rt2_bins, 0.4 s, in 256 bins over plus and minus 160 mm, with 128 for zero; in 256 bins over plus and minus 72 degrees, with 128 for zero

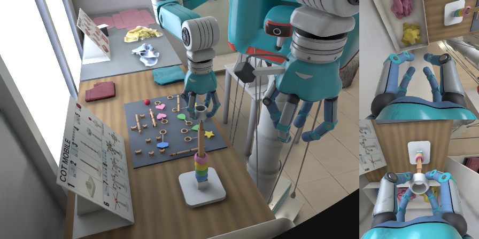R 502 -17 345, 0 0 -100, -16 99 0, 37, tips 0 -25 123, 25 0 123, 0 25 123, -25 0 123. L 604 256 495, 0 0 -100, 0 -100 0, 30, tips 0 22 123, 22 0 123, 0 -22 123, -22 0 123. Base. Camera 946 348 771, -55 -56 -62, -68 73 -6

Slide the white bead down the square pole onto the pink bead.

0 128 128 103 128 128 128 210 128 127 129 129 128 129 128 129 129 126 128 129 128 128 128 128 128 128 194 128 128 128 128 128 128 128 128 128 128 128 128 128 128 128
